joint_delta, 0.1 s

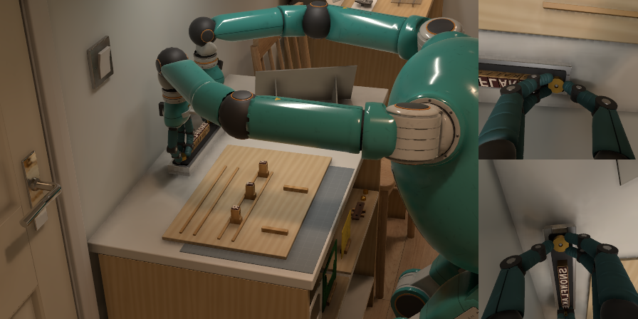R joints 114 43 -73 58 90 -93 -139, 653 -143 45, -1 -2 -100, -100 3 1, 16, tips 0 -15 144, 12 17 145, -12 18 146. L joints 116 34 -73 54 -90 92 138, 647 66 44, 0 0 -100, -5 100 0, 15, tips 0 16 143, 12 -16 146, -12 -17 145. Torso joints 361. Base. Camera -64 1550 943, 31 -82 -49, -94 -33 -4

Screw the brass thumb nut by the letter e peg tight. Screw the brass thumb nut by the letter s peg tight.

R493501513504491496791485t500512495i500489497m500488496 L501495500490500502203485t500485493i500514494m500514495 B500500500
